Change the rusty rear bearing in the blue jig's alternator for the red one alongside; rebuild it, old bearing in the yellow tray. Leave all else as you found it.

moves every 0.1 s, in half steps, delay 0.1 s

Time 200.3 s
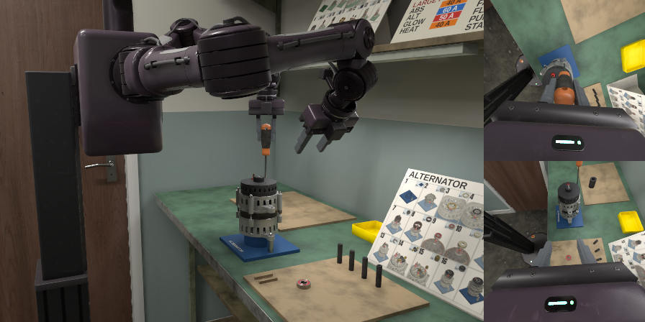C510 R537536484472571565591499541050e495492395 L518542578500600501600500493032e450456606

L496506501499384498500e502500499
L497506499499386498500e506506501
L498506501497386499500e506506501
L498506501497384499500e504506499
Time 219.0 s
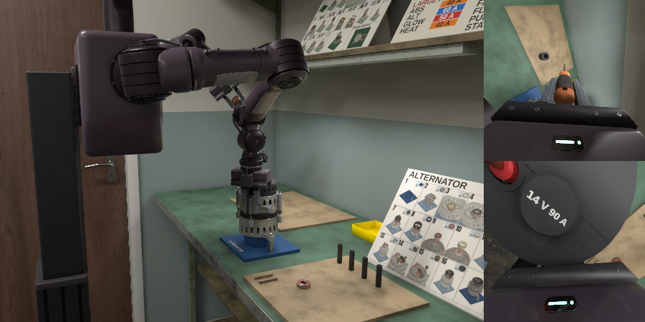C510 R505593544500600500593500463020e521488481 L499519624559577526580440498032e390476630

R503498505500500500480
hold
R502500503502500499500
hold
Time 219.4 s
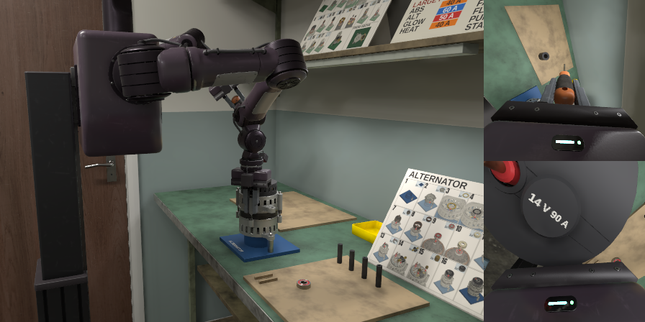C510 R505592545500600499593500463015e521488482 L499518624559577526580440498032e390476630

hold
hold
R501498502
hold
R500496500
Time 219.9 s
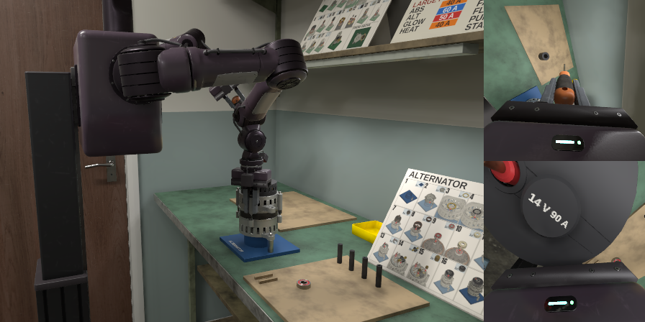C510 R505592545500600499593500463015e521488482 L499519624559577526580440498032e390476630

R500494500
R499490498503500498500
R499484498
R499478498
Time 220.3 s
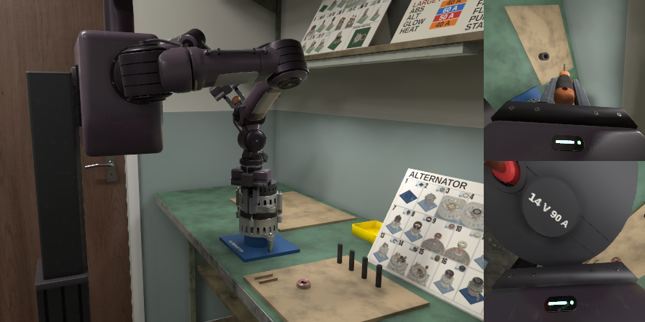C510 R505592544500600499593500464015e521488482 L499519625559577526580440498032e390476630

R499474498506500498500
R502472499
R501470497
R499466498
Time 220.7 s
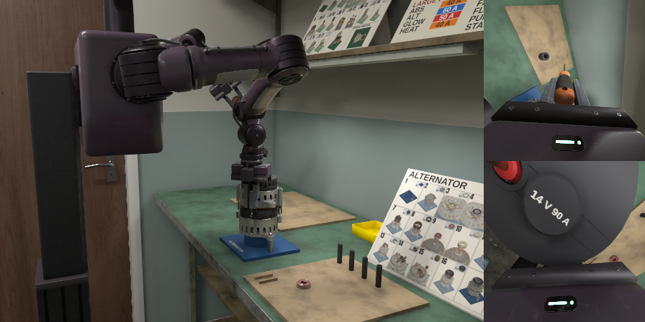C510 R505588545500600500593500464015e521485480 L499519625559577526580440498032e390476630

R497456499
R497450499
R499448498505500497500e497472492
R499452498e498470489
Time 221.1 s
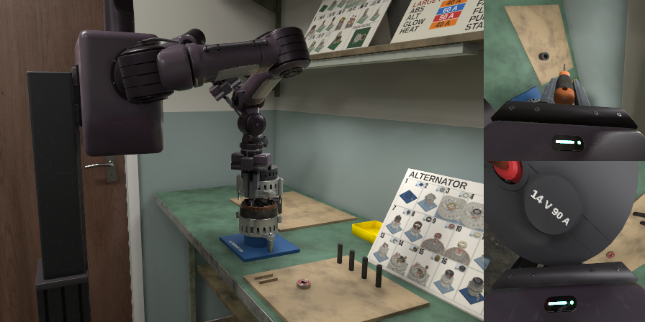C510 R505581545500600500593500463015e521481478 L499519625559577526580440498032e390476630

R499458498e499478488
R498466497e499484491
R499474498
R500484500
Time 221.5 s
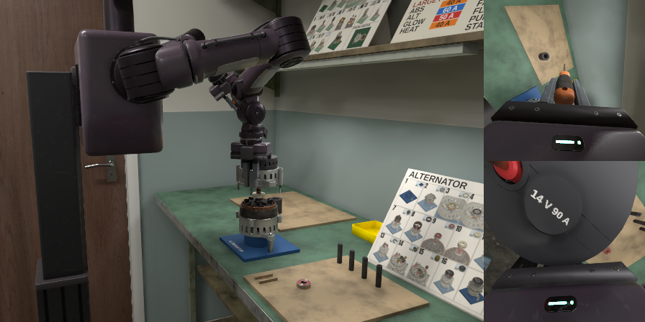C510 R505572544501600500593499463015e521476477 L499519624559577526580440498032e390476630

hold
hold
R498494497506500498500
hold
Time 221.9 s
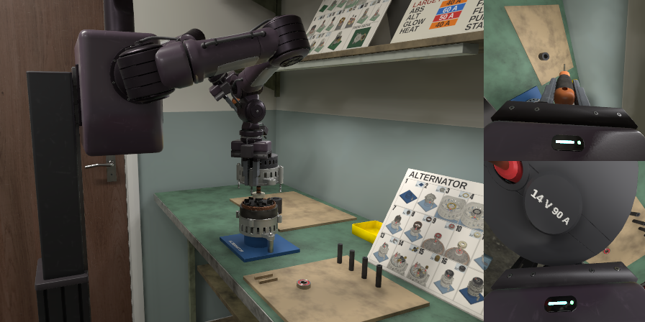C510 R505571545501600500593500463015e520476477 L499519625559577526580440498032e390476630

hold
R499492498
R499492498505500497500
hold
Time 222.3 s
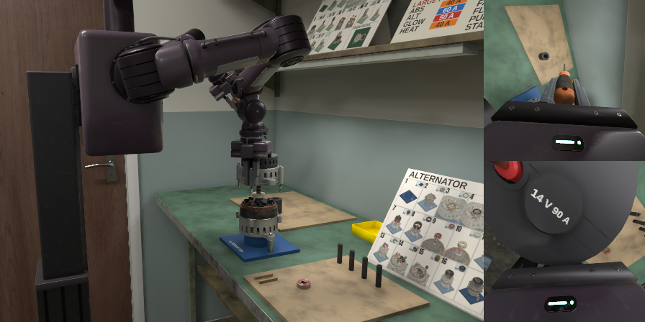C510 R505571544501600501593500463015e521476476 L499519624559577526580440498032e390476630

R499494498
hold
hold
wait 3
R498494501
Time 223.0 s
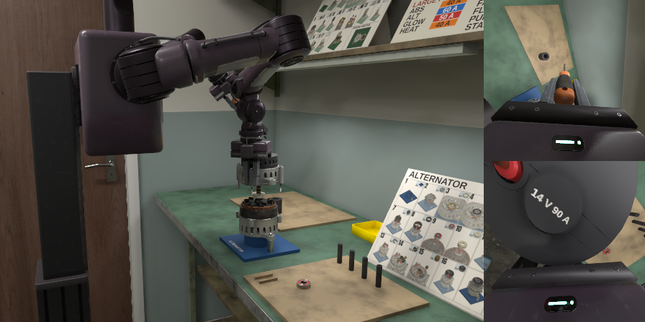C510 R505571544501600501593499463015e521476476 L499519625559577526580440498032e390476630

hold
hold
hold
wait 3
R499480496
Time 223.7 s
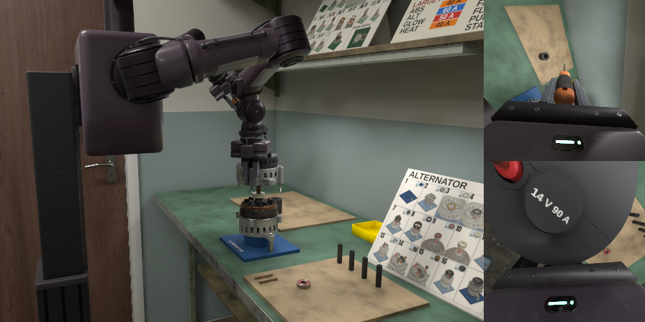C510 R505571545501600501593499463015e521476477 L499519625559577526580440498032e390476630

R501466494
R505452489e491460487
R510446476e489448476
R520442462e493458459
